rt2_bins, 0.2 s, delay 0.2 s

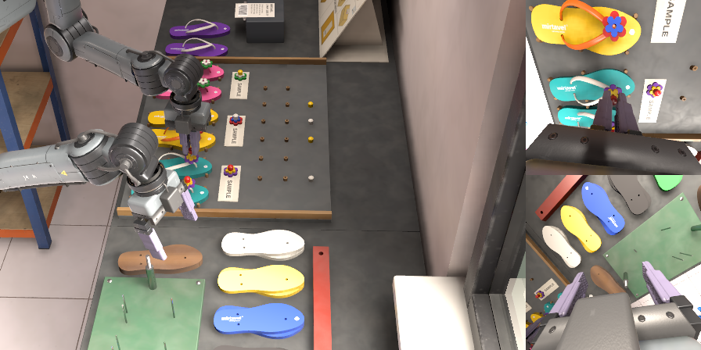R 545 -89 1005, 24 8 -97, 1 -100 -8, 94. L 352 238 884, 0 0 -100, 95 31 0, 11. Base. Camera 1195 -847 2080, -37 62 -69, 87 50 -1

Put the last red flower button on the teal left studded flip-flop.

0 128 128 128 128 128 128 0 128 128 125 128 128 128 255 128 128 128
